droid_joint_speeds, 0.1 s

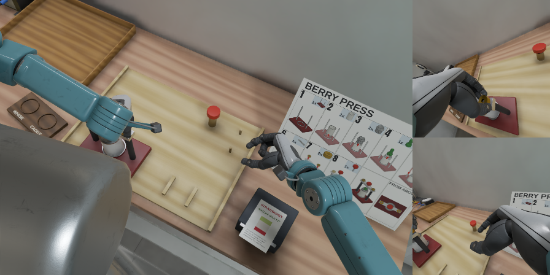R joints 53 54 -68 107 77 -28 48, 468 -101 225, -15 73 -67, 98 19 0, 15, tips 15 25 125, 15 68 126, 7 44 74. L joints 80 40 -102 126 42 -103 128, 400 198 182, 0 0 -100, -76 -65 0, 19, tips 15 -28 124, 21 -60 125, 4 -64 125. Torso joints 446. Camera 50 -179 960, 47 21 -86, 49 -87 5

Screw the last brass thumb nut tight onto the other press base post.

[0.00, 0.00, 0.00, -0.01, 0.02, 0.00, -0.02, 0.84, 0.000, 0.000, 0.000, 0.000, 0.000, 0.000, 0.000, 0.000, 0.000, 0.14, 0.42, -0.23, 0.27, -0.47, 0.82, -1.05, 0.95, 0.000, 0.000, 0.000, -0.001, 0.004, -0.009, 0.000, 0.000, 0.000, -0.001]
